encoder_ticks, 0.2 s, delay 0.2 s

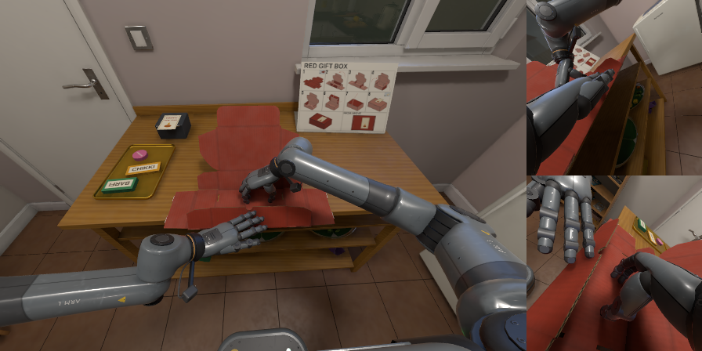R joints 43 43 -50 106 76 -62 -26, 520 -19 869, 0 0 -100, 13 99 0, 59, tips 17 9 123, 27 85 125, 6 84 124, -16 85 121. L joints 36 78 -87 136 -15 -20 70, 363 53 851, 15 -24 -96, -52 80 -28, 28, tips 58 -104 74, 33 -143 96, 6 -153 101, -22 -147 94. Torso joints 650. Base. Head -4 47. Camera 125 -5 1405, 68 -5 -73, -7 -100 0
2532,2542,1476,3259,2911,1338,1755,59,17,9,123,27,85,125,6,84,124,-16,85,121,2452,2937,1059,3594,1873,1822,2841,28,58,-104,74,33,-143,96,6,-153,101,-22,-147,94,650,0,0,2048,2002,2583

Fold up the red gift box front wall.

2518,2537,1473,3240,2921,1352,1729,68,17,4,124,27,85,125,6,90,125,-16,85,121,2574,2927,974,3590,2000,1796,2785,28,58,-104,74,33,-143,96,6,-153,101,-22,-148,88,649,0,0,2048,2001,2583
